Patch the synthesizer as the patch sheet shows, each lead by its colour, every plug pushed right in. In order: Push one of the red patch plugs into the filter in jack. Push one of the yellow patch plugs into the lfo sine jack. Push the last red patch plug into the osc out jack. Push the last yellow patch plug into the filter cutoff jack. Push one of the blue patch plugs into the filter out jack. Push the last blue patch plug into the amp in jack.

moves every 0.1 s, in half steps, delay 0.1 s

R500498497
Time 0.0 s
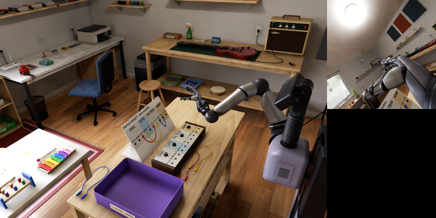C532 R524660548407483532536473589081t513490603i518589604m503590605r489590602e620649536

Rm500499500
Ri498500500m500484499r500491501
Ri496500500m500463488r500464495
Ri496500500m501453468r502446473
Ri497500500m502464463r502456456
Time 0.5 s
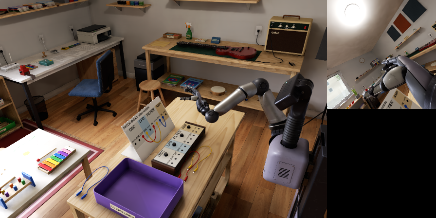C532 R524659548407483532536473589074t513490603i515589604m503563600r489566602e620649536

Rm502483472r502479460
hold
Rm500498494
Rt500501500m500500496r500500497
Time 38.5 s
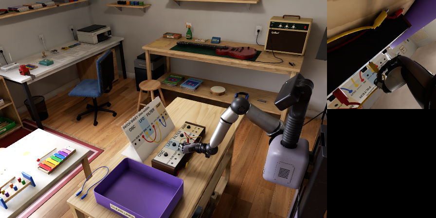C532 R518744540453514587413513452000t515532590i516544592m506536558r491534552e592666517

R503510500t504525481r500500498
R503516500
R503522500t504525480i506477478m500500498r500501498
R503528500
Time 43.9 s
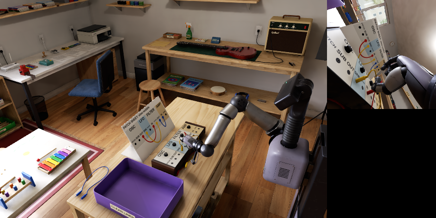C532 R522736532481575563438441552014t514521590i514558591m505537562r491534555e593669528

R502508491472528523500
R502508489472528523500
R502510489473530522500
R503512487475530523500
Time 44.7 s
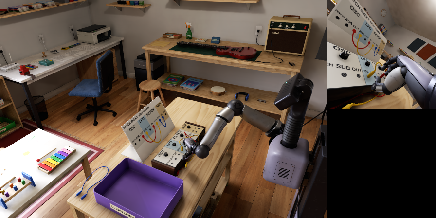C532 R523741528477587543480453586014t514521590i514558591m505537562r491534555e589676530

R506522481473532519500
R504522480473532519500
R504524477474534517500
R504526477473534516500
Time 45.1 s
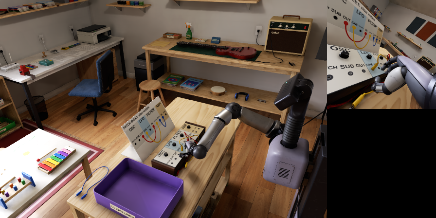C532 R523745524473591532502467594014t514521590i514558591m505537562r491534555e588682530

R503528476471534515500
R501528477471532515500
R500530479472532513500
R497532479471532512500
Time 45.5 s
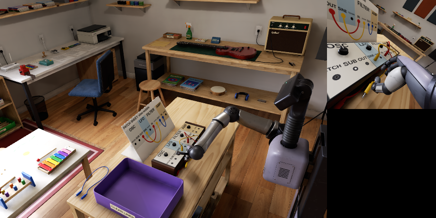C532 R524750520470593522525485596014t514521590i514558591m505537562r491534555e586687530

R495534482471532512500
R492534485471530512500
R492528491476526509500
R492520493482518505500
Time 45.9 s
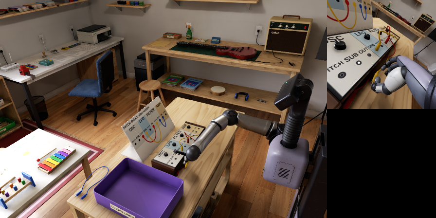C532 R522756516466593512544504590014t514521590i514558591m505537562r491534555e584692531

R495510496489510504500
R498504496
R501500498499502502500
hold
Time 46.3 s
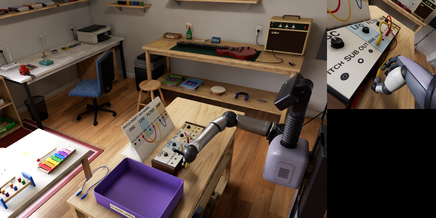C532 R521759515465593507551513585014t514521590i514558591m505537562r491534555e584695531

hold
R494506495502500501500i500498500
R487516491502500504500t500504500i500495500
R479524487503500505500
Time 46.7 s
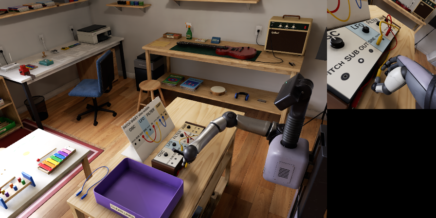C532 R521760515464593507552514585013t514522590i514557592m505537562r491534555e584695531

R475526489503500508500t500504500i501495500
R480526493i501495500
R484526497502500504500t500502500i501495500
R490524502t500497500i500495500
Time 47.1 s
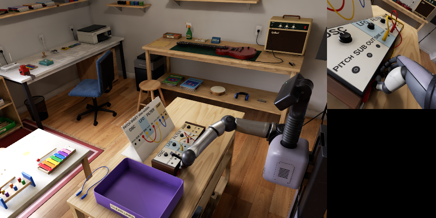C532 R516765514461592509551514585006t514526590i515551592m505537562r491534555e582699527

R496522505502500501500i500495500
R503516508i500495500
R508512509i501495499
R511512515t500505498i501495497
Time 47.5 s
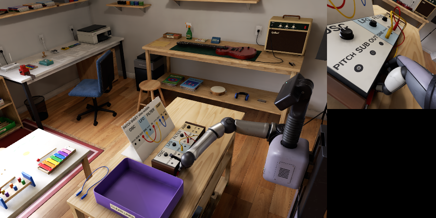C532 R516767515460591509551514585006t514523590i515546592m505536561r491534555e581701526

R515512516t502516493i503487490m501501499r500500498
R524510516t503525487i504481484m501500498
R532510509t503523486i504482485m501500497r500500498
R541510499t503522487i504482485m500500497r500500498
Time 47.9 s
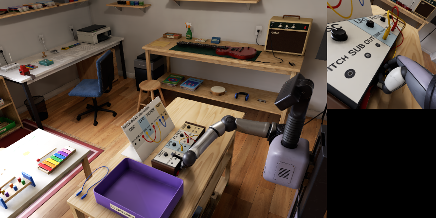C532 R519768517460591510551513585000t515531588i517540588m505535558r491534553e582700528

R547508488t504522485i505481483r500500498
R557506478t503521487i504484486m500500497r500500498
R559506472t502517489i503488488r500500498
R560506468t501511494i502493494m500500497r500500498
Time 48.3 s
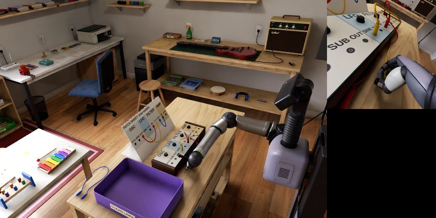C532 R527768515460591510551513585000t515532590i517539590m505536555r491534551e585698533

R559504467t501506497i501498497r500501498
R549492471t500503499i500500499m500500498r500501498
R535476478t500500499i500502500m500501499r500501498e508490512
R515456486t500499500m500502501
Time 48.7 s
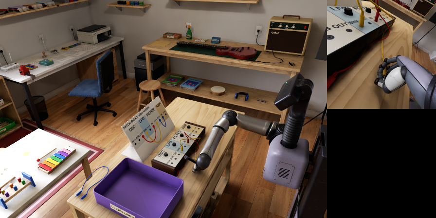C532 R536768510460591509551514585000t514533589i518541590m505536553r491535549e586696535

R502450491i500501500m500501503r500500501
R497462497
Rt502510494i502492494m500500503r500499502
Rt503519487i503484486r500500501
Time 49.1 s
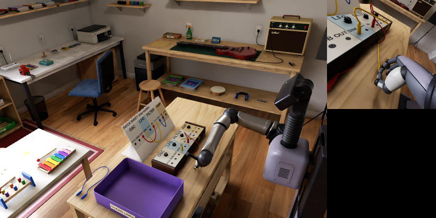C532 R537760509460591509551514585000t514532589i517542590m505537555r491535549e587693536

Rt504521485i505483484m500501498r500501499
Rt503516489i504486489m500500498r500501498
Rt502510493i503490492
Rt509516493i501500501m500498503r500499500
Rt522524491i498526513m499503529r500495512
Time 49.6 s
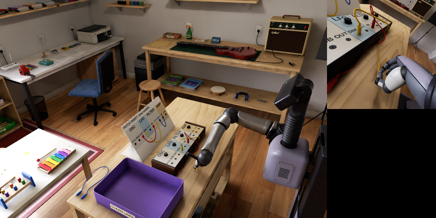C532 R537760509460591509551514585000t514533589i516541590m505537554r491536548e587692536

Rt530532487i501562507m497536550r499509541
Rt526536481i502569492m497583534r496551551
Rt514531479i508554477m498589504r494588522
Rt504523483i506524482m502560482r495575499
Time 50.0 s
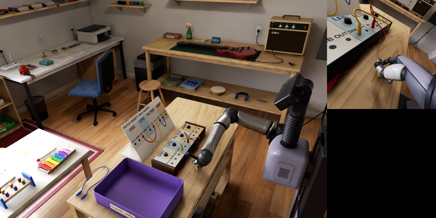C532 R537760509460591509551514585008t544562579i516597600m501568605r490542588e587692536

Rt498514489i503504496m502514491
Rt498503498i498491509m501496503r499511492
Rt499490507i493467522m500463516r501485509
Rt493477511i492442522m500427500r503441510
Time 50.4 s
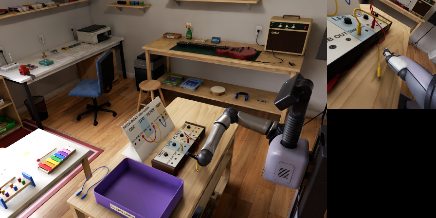C532 R537760509460591509551514585022t547584563i521616587m503621592r485617587e587692536

Rt483467508i495436512m502423470r506420482
Rt474464498i499456502m502450461r505438459
Rt479474494r504473461
Rt488485496i500492498r501495482
